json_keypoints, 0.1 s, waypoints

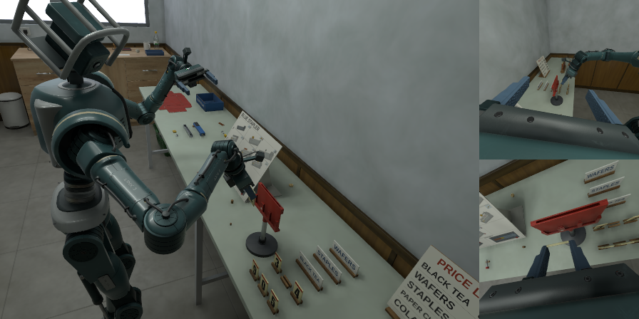R 492 -277 1068, 51 10 -85, 0 -99 -12, 40. L 443 97 1312, 19 -96 -18, -96 -15 -25, 110. Base. Camera 90 -999 1658, 38 78 -50, 91 -40 7
{"right": {"points": [430.8, -289.2, 1170.8, 492.3, -247.8, 1071.9, 492.2, -306.9, 1065.0]}, "left": {"points": [419.7, 212.7, 1334.2, 380.8, 87.6, 1296.2, 505.3, 106.6, 1328.4]}, "base": [0.0, 0.0, 0.000]}

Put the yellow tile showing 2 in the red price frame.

{"right": {"points": [449.2, -271.6, 1175.2, 511.5, -229.9, 1077.2, 511.4, -287.1, 1069.8]}, "left": {"points": [420.3, 212.8, 1333.9, 381.4, 87.6, 1295.8, 505.9, 106.6, 1328.0]}, "base": [0.0, 0.4, 0.000]}
